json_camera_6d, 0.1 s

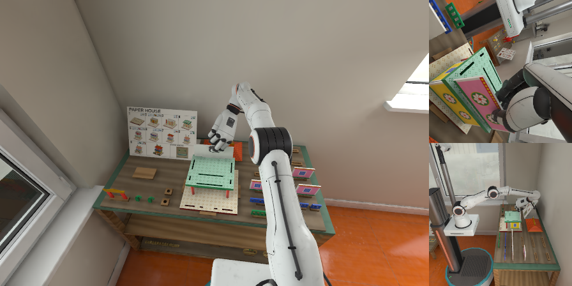R -3 19 907, -54 57 63, -6 71 -70, 1, tips 21 56 176, 34 78 178, 8 77 178, -14 61 80, -31 59 72. Base. Camera 1615, 0 -72 -70
{"arm": {"position": [-0.003, 0.019, 0.907], "rotation": [0.840, 0.417, 0.347, -0.064, 0.712, -0.699], "gripper": 0.001, "thumb": [0.021, 0.056, 0.176], "index": [0.034, 0.078, 0.178], "middle": [0.008, 0.077, 0.178], "ring": [-0.014, 0.061, 0.080], "little": [-0.031, 0.059, 0.072]}, "base": [0.000, 0.000, 0.000]}

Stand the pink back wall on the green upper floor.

{"arm": {"position": [-0.003, 0.022, 0.911], "rotation": [0.840, 0.417, 0.347, -0.065, 0.712, -0.699], "gripper": 0.000, "thumb": [0.023, 0.073, 0.170], "index": [0.032, 0.071, 0.175], "middle": [0.008, 0.066, 0.173], "ring": [-0.014, 0.061, 0.079], "little": [-0.030, 0.059, 0.073]}, "base": [0.000, 0.000, 0.000]}
